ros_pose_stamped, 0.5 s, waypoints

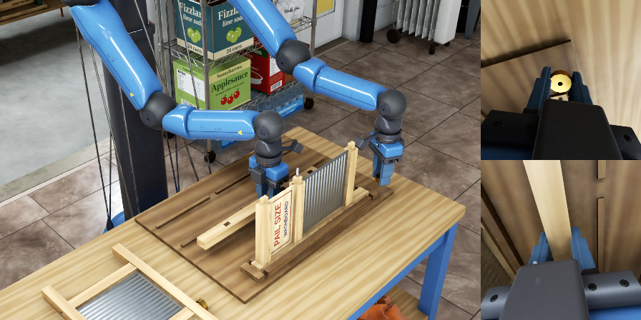R 557 -4 62, 0 0 -100, -100 -10 0, 30. L 672 300 62, 0 0 -100, 93 -37 0, 29. Base. Camera 1513 -850 1055, -65 51 -56, 63 78 -1
right_pose: {position: {x: 0.5569, y: -0.0042, z: 0.0624}, orientation: {x: -0.740, y: 0.672, z: 0.000, w: 0.002}}
right_gripper: {position: 0.0295}
left_pose: {position: {x: 0.6719, y: 0.3003, z: 0.0618}, orientation: {x: 0.828, y: 0.561, z: 0.001, w: 0.001}}
left_gripper: {position: 0.0287}
base: {forward: 0.0000, left: 0.0000, turn_left: 0.000}

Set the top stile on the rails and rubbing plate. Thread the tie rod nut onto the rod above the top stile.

right_pose: {position: {x: 0.5926, y: -0.0006, z: 0.2454}, orientation: {x: -0.728, y: 0.650, z: -0.148, w: 0.162}}
right_gripper: {position: 0.0199}
left_pose: {position: {x: 0.5873, y: 0.3514, z: 0.2020}, orientation: {x: 0.741, y: 0.642, z: 0.155, w: 0.119}}
left_gripper: {position: 0.0192}
